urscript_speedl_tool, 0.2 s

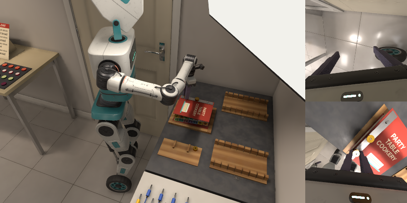R 197 942 1108, -2 100 0, 24 0 -97, 25. L -415 1467 1481, -34 94 3, 94 34 -5, 128. Base. Camera 1860, -1 67 75, 100 2 0

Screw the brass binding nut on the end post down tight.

speedl(in_tool([0.001, -0.001, 0.000, -0.02, 0.02, 2.23]), a=5) # right
rq_move(255) # right
speedl(in_tool([0.000, 0.000, 0.000, 0.00, 0.00, 0.00]), a=5) # left
rq_move(0) # left
set_base([0.000, 0.000, 0.00])
